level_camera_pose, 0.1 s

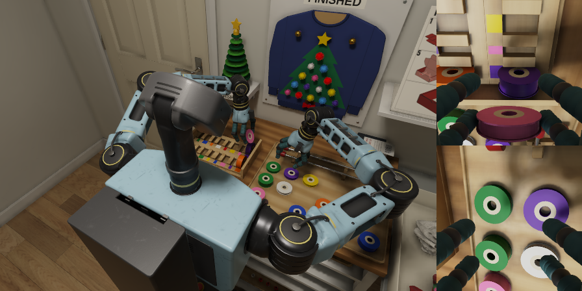R 238 701 707, -28 95 15, 83 32 -46, 56, tips 19 -36 131, 19 36 131, -19 36 131, -19 -36 131. L 82 685 831, 12 99 -7, 48 0 88, 48, tips 19 32 131, 19 -32 131, -19 -35 131, -19 34 131. Base. Camera 802, -3 66 75, 100 4 0
R559675427472595515583532454056t500500500i500500500m500500500r500500500 L520671458512599493548500588048t500500500i500500500m500500500r500500500 B500500500

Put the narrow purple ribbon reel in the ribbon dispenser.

R562681427489599506587513452056t500500501 L514674465503600498548500588048m500515498r500486498
